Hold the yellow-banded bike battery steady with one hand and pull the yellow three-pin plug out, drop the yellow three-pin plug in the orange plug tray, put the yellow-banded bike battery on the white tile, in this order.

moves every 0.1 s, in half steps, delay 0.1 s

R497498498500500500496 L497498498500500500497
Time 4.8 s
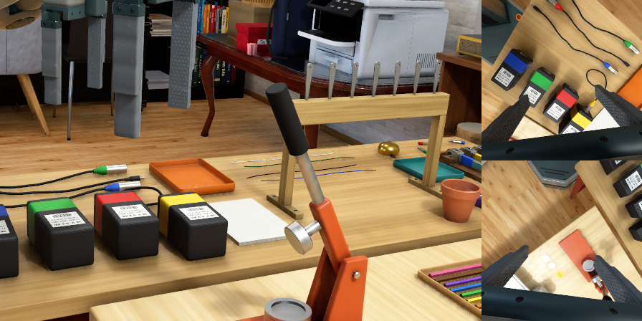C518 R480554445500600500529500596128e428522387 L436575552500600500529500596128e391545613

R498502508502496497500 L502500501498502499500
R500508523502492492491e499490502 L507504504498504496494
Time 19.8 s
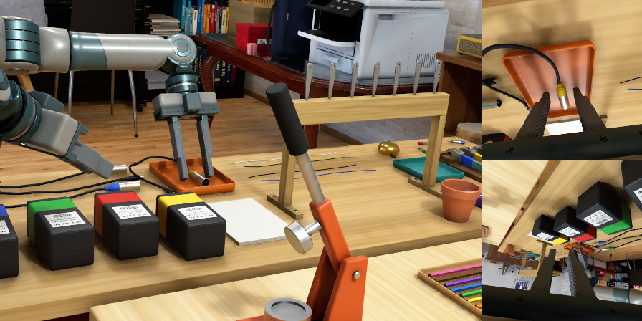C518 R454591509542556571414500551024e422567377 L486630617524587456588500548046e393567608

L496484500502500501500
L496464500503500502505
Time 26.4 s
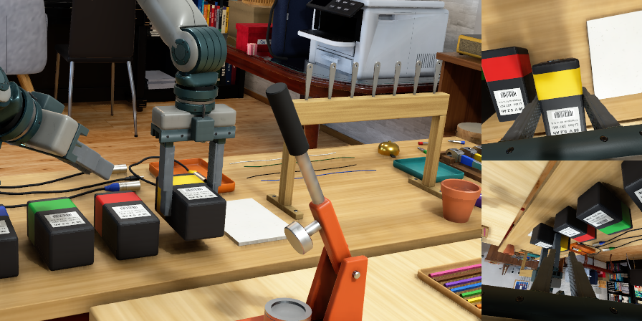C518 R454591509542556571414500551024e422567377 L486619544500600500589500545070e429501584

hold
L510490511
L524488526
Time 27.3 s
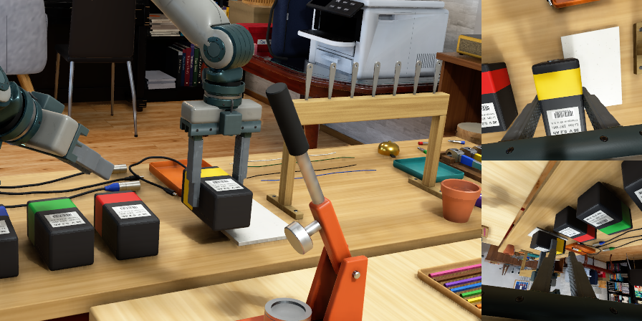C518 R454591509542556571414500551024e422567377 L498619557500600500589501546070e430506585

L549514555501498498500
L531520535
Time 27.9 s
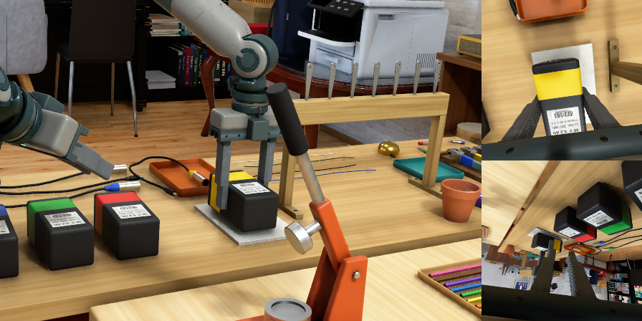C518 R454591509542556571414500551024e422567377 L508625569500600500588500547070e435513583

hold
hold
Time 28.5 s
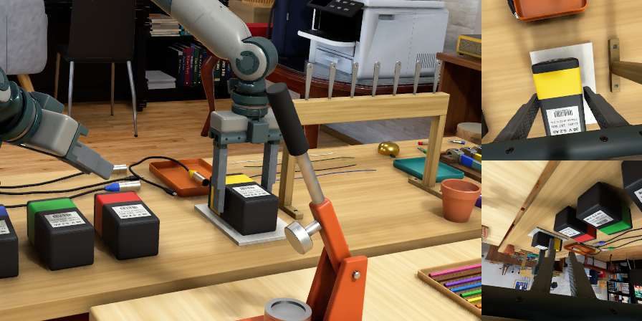C518 R454591509542556571414500551024e422567377 L508625568500600500588500547092e435514582

hold
L497498501
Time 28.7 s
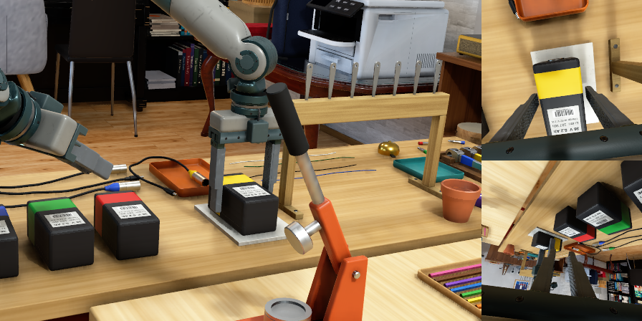C518 R454591509542556571414500551024e422567377 L508625568500600500588500547092e435514582

L497478501
L496454500501500498504
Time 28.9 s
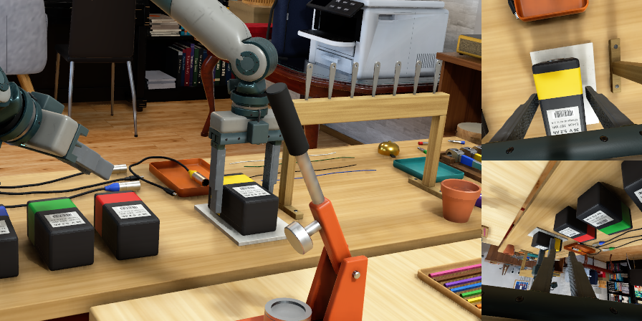C518 R454592509542556571414500551024e422567377 L508625568500600500588500547092e435514582

L496420500
L497396498500500500514
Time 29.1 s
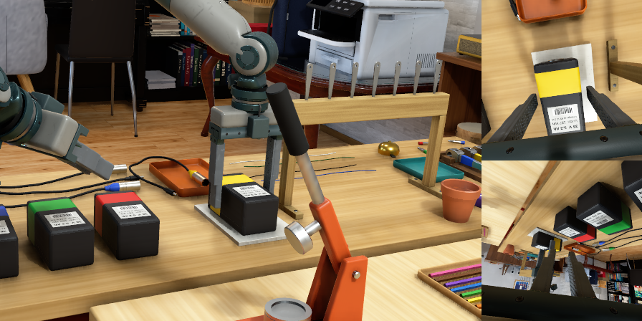C518 R454591509542556571414500551024e422567377 L508622569500600500588500547096e435513583

L498384499
L497388501
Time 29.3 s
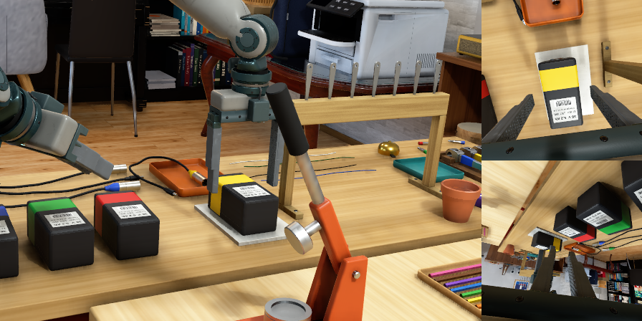C518 R454591509542556571414500551024e422567377 L508613568501600500588499547110e432509584

L497408501
L496430500
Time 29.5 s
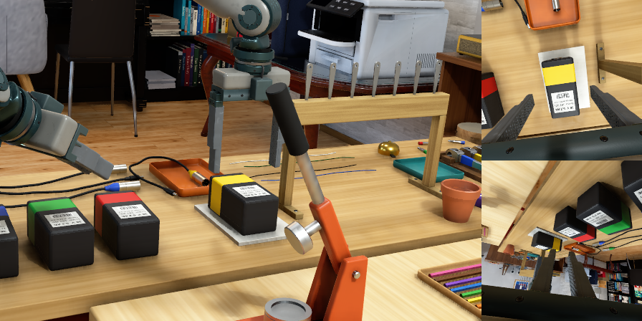C518 R454591509542556571414500551024e422567377 L508605569500600500588500547110e430506585

L497458498
hold
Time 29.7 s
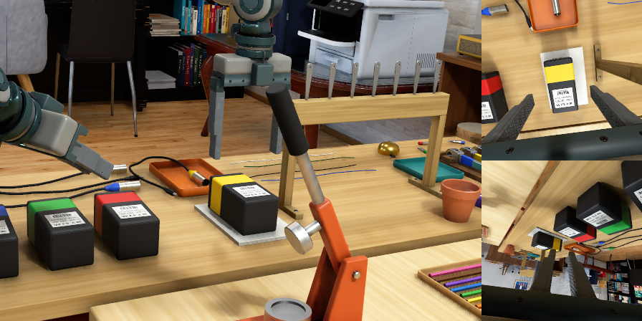C518 R454591509542556571414500551024e422567377 L508599569500600500588500547110e429503586

hold
hold
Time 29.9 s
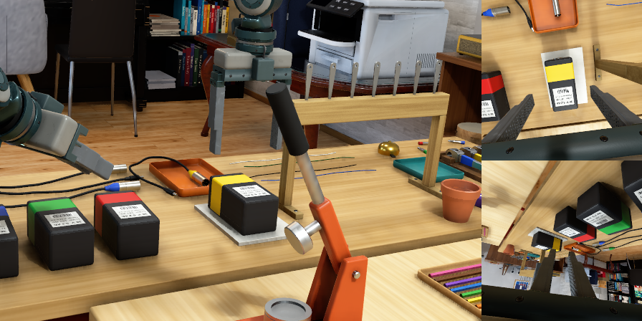C518 R454591509542556571414500551024e422567377 L508598568500600500588500547110e429503585

hold
hold
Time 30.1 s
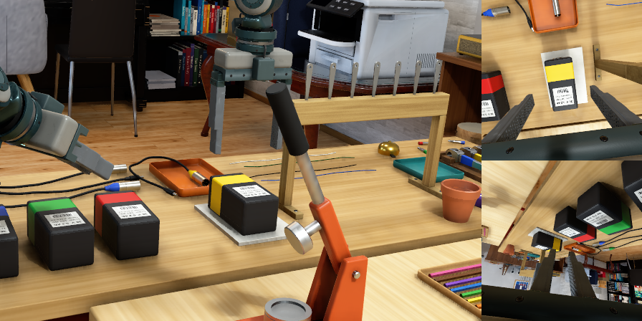C518 R454591509542556571414500551024e422567377 L508598568500600500588500547110e429503585

hold
hold
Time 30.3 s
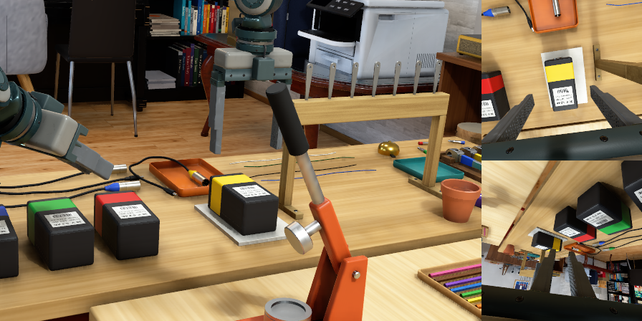C518 R454591509542556571414500551024e422567377 L508598568500600500588500547110e429503585

hold
hold
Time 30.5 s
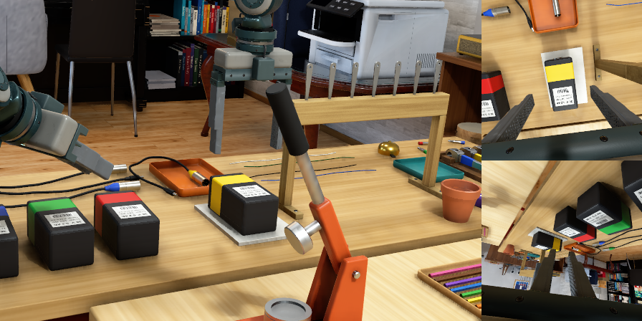C518 R454591509542556571414500551024e422567377 L508598568500600500588500547110e429503585

hold
hold
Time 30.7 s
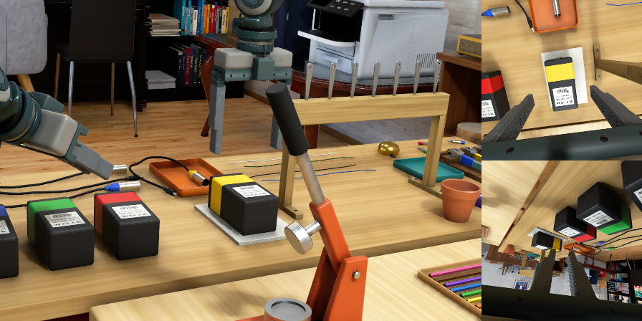C518 R454591509542556571414500551024e422567377 L508598568500600500588500547110e429503585

done
